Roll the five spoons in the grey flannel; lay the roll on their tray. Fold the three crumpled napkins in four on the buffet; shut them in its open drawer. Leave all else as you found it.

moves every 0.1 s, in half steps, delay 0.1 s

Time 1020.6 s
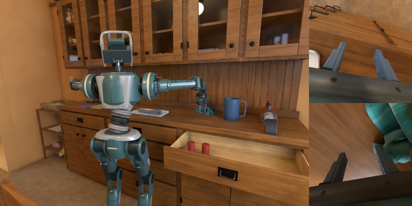C511 R602592612501600500587499549056e571521545 L398572638499600500411500545056e330522608

R501508498497500505500
R501514498495498506500
R502516501495498506500
R500516500496500507500
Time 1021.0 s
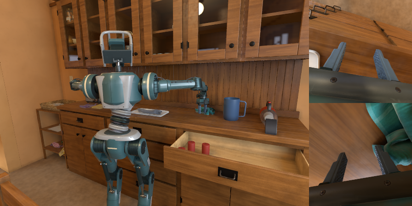C511 R602594612497600498587504550056e570522548 L398572638499600500411500545056e330522608

R501510498497500505500
hold
R500502500
hold
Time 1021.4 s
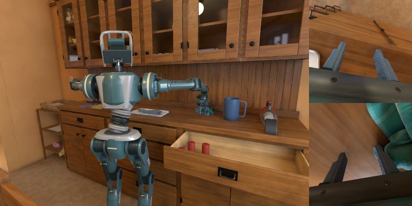C511 R602596612494600496586507550056e570523551 L398572638499600500411500545056e330522608

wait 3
R502500501
R502502501500502500500
R500504500
R500504500
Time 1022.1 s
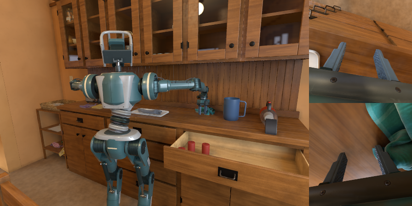C511 R603596612494600496587507549056e569523551 L398572638499600500411500545056e330522608

R500504500
R500504500
R500506500
hold
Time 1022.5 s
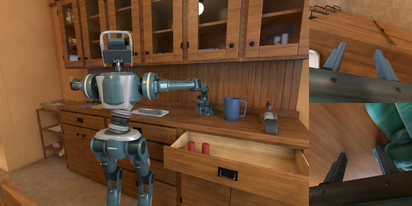C511 R603597612494600496587507549056e569523551 L398572638500600500411500545056e330522608

R498506499
R497504496500498500500
R496504494500496500500
R496504491499496502500
R495504488499494502500
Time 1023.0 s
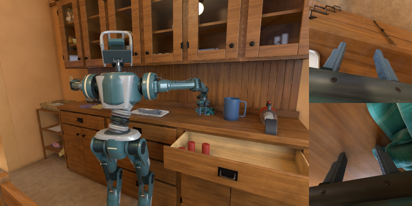C511 R602597612495600497586506550056e570523550 L398572638500600500411500545056e330522608

R494504486499494502500
R491504482499492502500
R490504479499492502500
R488504479499490502500
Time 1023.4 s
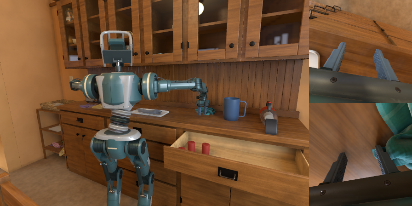C511 R601597609495600497584506554056e571523546 L398572638500600500411500545056e330522608

R489504477499490502500
R488504476500490500500
R488502476500488500500
R487502473497488501500
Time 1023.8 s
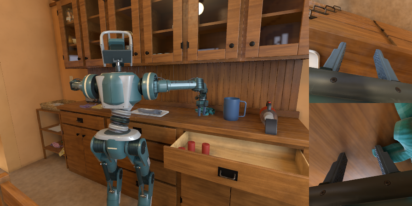C511 R598597605495600497580506560056e572522540 L398572638500600500411500545056e330522608

R487502473497488501500
R486502475499488502500
R487502473499486502500
R486502475499486502500
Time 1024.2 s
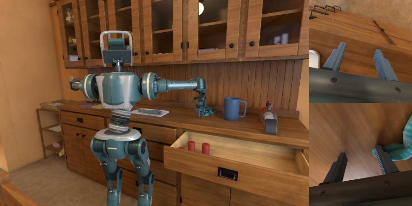C511 R595597599495600496574506567056e573522534 L398572638500600500411500545056e330522608

R488502476500488500500
R489502477500490500500
R488502479499490502500
R489502481499490502500
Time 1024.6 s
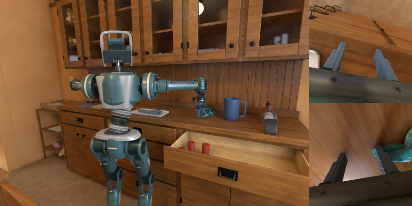C511 R593597594496600495568506573056e573522528 L398572638500600500411500545056e330522608

R491504482500490500500
R493502483500492500500
R492502485499494502500
R493502487497496501500
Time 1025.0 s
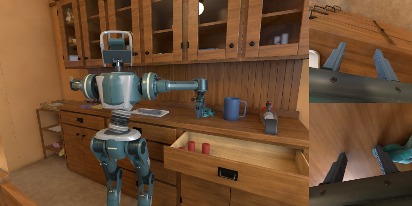C511 R591597590496600495562506578056e573522523 L398572638500600500411500545056e330522608

R496504491497496501500
R496504494
R498504495500498500500
hold
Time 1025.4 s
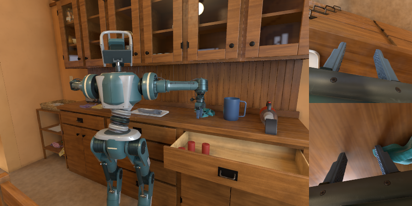C511 R589597589496600495560507580056e573522522 L398572638500600500411500545056e330522608

hold
hold
R500498500499500502492
R500490500
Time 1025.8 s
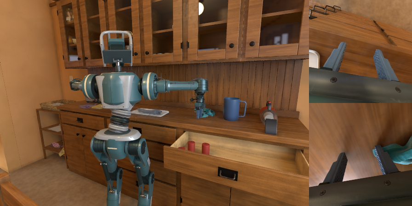C511 R589597588496600495559506580056e573522521 L398572638500600500411500545056e330522608

R500480500
R501472503
R505474516501498498500
R514482530504496496500
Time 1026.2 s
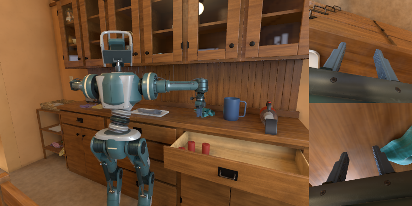C511 R589593588496600495559507580048e573522520 L398572638499600500411500545056e330522608

R519486539507496495500
R521486542506494496500
R523494539505494498500
R523506530
